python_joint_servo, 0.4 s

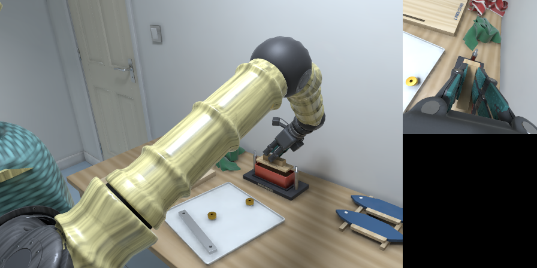R joints 117 9 21 69 23 -48 81, 944 -17 132, 5 64 -77, 100 -8 -1, 21. Torso joints 559. Base. Camera -14 -638 730, 64 66 -41, 69 -72 -9
arm.servo_j([2.041, 0.157, 0.374, 1.206, 0.398, -0.838, 1.418])
arm.gripper.move(0.021)
torso.move(0.559)
base.move(0.000, 0.000, 0.000)

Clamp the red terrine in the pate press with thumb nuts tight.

arm.servo_j([2.032, 0.156, 0.374, 1.196, 0.400, -0.831, 1.416])
arm.gripper.move(0.010)
